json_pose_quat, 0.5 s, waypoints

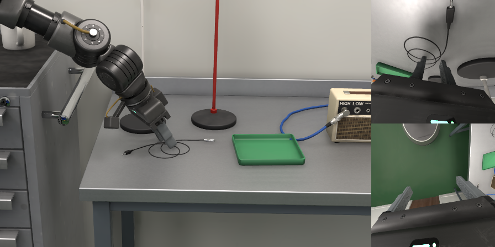R 451 72 468, 0 0 -100, 0 100 0, 110. L 349 591 15, 44 26 -86, -51 86 0, 34. Camera 402 -658 579, -1 92 -39, 100 1 1
{"right": {"position": [0.451, 0.072, 0.468], "rotation": [0.000, 0.000, -1.000, 0.000], "gripper": 0.110}, "left": {"position": [0.349, 0.591, 0.015], "rotation": [0.257, -0.257, 0.929, 0.071], "gripper": 0.034}}

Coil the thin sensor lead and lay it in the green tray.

{"right": {"position": [0.451, 0.073, 0.468]}, "left": {"position": [0.350, 0.591, 0.015], "rotation": [0.257, -0.258, 0.929, 0.072], "gripper": 0.019}}
